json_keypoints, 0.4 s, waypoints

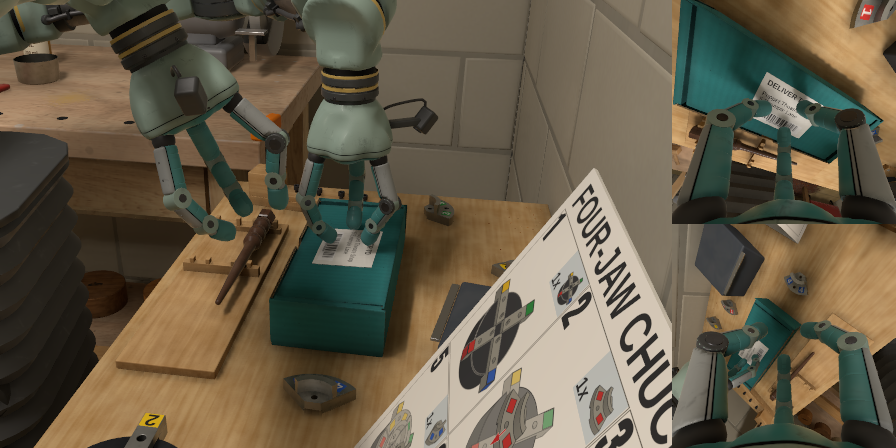R 460 -136 164, 46 -9 -88, -87 18 -47, 44, tips 0 -30 147, 26 15 147, -26 15 147. L 563 2 78, 3 -1 -100, 75 -66 3, 33, tips 0 25 147, 21 -12 146, -21 -12 147. Camera 519 -728 430, 3 90 -43, 100 -3 2
{"right": {"points": [405.0, -124.7, 270.0, 487.8, -141.6, 179.1, 432.6, -130.4, 149.1], "thumb": [0.0, -29.9, 146.8], "index": [25.9, 14.9, 146.6], "middle": [-26.0, 15.0, 146.7]}, "left": {"points": [560.3, 3.0, 198.2, 583.3, -16.0, 79.0, 543.4, 19.3, 77.5], "thumb": [0.0, 24.9, 146.6], "index": [21.4, -12.3, 146.5], "middle": [-21.1, -11.9, 146.7]}}

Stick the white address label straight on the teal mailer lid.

{"right": {"points": [403.2, -125.4, 270.4, 486.0, -142.4, 179.5, 431.0, -131.2, 149.6], "thumb": [0.0, -30.2, 146.8], "index": [26.1, 14.9, 146.5], "middle": [-26.1, 15.0, 146.6]}, "left": {"points": [553.4, -22.7, 184.4, 576.4, -41.7, 65.2, 536.5, -6.4, 63.8], "thumb": [0.0, 24.5, 146.5], "index": [21.3, -12.4, 146.4], "middle": [-20.8, -12.6, 146.6]}}
